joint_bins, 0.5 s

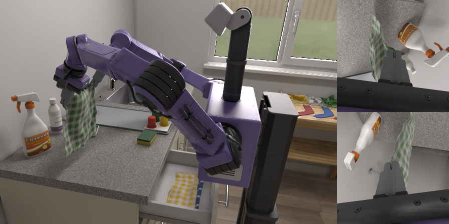R joints 101 34 111 85 69 93 111, 591 -53 1203, 38 51 -77, -90 2 -43, 2. L joints 150 27 45 84 -26 -76 -34, 594 148 1206, 43 -16 -89, 90 -2 44, 2. Torso joints 731. Base. Camera 93 903 1555, 18 -90 -41, -98 -21 4

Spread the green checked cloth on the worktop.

119 129 128 130 119 106 128 9 126 128 122 135 101 158 125 0 128 128 128 128
